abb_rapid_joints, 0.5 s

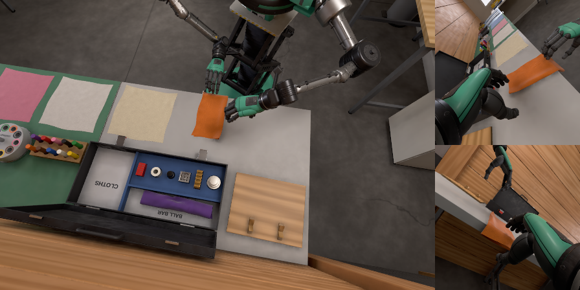R joints 89 16 -139 116 -33 -85 128, 417 56 805, 63 34 -69, 61 34 72, 70, tips 15 4 124, 21 89 126, 4 89 125, -13 90 122, -28 92 108. L joints 55 67 -43 102 98 -63 -34, 518 251 935, 6 -7 -100, -54 84 -9, 70, tips 14 -5 124, 21 -89 126, 4 -89 125, -12 -90 122, -27 -89 109. Torso joints 234. Base. Camera 899 424 1687, -28 -20 -94, -62 79 1
T_ROB_R: MoveAbsJ [89.4,16.5,-139.1,116.4,-32.9,-84.6,128.4], vmax, fine, tool0;
T_ROB_R: g_MoveTo 69.6;
T_ROB_R: Set_thumb [14.9,4.2,124.2];
T_ROB_R: Set_index [21.1,88.9,125.8];
T_ROB_R: Set_middle [3.5,88.7,125.4];
T_ROB_R: Set_ring [-12.5,89.6,121.5];
T_ROB_R: Set_little [-27.7,91.9,108.2];
T_ROB_L: MoveAbsJ [54.8,67.0,-43.1,101.7,98.0,-62.6,-34.4], vmax, fine, tool0;
T_ROB_L: g_MoveTo 69.6;
T_ROB_L: Set_thumb [14.5,-4.6,124.3];
T_ROB_L: Set_index [21.1,-89.2,125.6];
T_ROB_L: Set_middle [3.8,-89.2,125.2];
T_ROB_L: Set_ring [-12.3,-89.8,121.6];
T_ROB_L: Set_little [-27.3,-88.8,109.3];
Set_torso [233.6];
Set_base [0.0,0.0,0.0];

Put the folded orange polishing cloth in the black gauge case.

T_ROB_R: MoveAbsJ [79.4,17.9,-136.4,107.7,-48.4,-87.8,128.9], vmax, fine, tool0;
T_ROB_R: g_MoveTo 56.5;
T_ROB_R: Set_thumb [14.9,17.2,124.2];
T_ROB_R: Set_index [21.1,84.8,125.8];
T_ROB_R: Set_middle [4.5,85.4,125.4];
T_ROB_R: Set_ring [-12.5,84.1,121.5];
T_ROB_R: Set_little [-27.7,85.5,109.6];
T_ROB_L: g_MoveTo 69.9;
T_ROB_L: Set_thumb [14.5,-4.4,124.3];
T_ROB_L: Set_index [21.0,-88.8,125.5];
T_ROB_L: Set_middle [3.8,-88.9,125.2];
T_ROB_L: Set_ring [-12.2,-89.5,121.6];
T_ROB_L: Set_little [-27.8,-90.8,108.8];
Set_base [0.2,-0.1,0.0];
